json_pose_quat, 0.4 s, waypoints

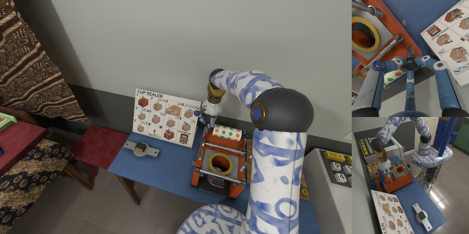R 544 179 1035, -1 0 -100, 93 36 0, 22, tips 0 -18 146, 17 10 146, -17 10 145. Base. Camera 16 176 1605, 66 21 -72, 31 -95 0
{"arm": {"position": [0.544, 0.179, 1.035], "rotation": [0.004, -0.567, -0.824, 0.000], "gripper": 0.022, "thumb": [0.000, -0.018, 0.146], "index": [0.017, 0.010, 0.146], "middle": [-0.017, 0.010, 0.145]}, "base": [0.000, 0.000, 0.000]}

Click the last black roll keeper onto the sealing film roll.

{"arm": {"position": [0.545, 0.180, 1.016], "rotation": [0.006, -0.567, -0.824, 0.000], "gripper": 0.006, "thumb": [0.000, -0.001, 0.138], "index": [-0.005, -0.003, 0.133], "middle": [0.004, -0.002, 0.133]}}
